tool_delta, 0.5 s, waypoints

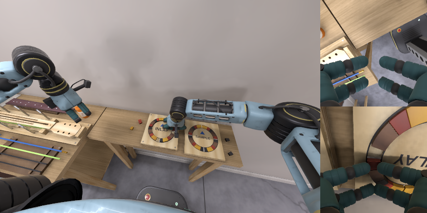R 77 530 318, 1 98 21, -100 0 4, 8, tips 19 -12 109, 19 12 109, -19 7 109, -19 -5 109. L -314 348 258, 0 100 0, 78 0 -63, 13, tips 19 15 109, 19 -15 109, -19 -15 109, -19 15 109. Base. Camera 549, 0 75 66, 100 0 0

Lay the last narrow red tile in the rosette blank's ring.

R499499495500500500503t500497500i500502500m500502500r500498500 L500500500500500500499t500499500i500501500m500501500r500499500 B500500500
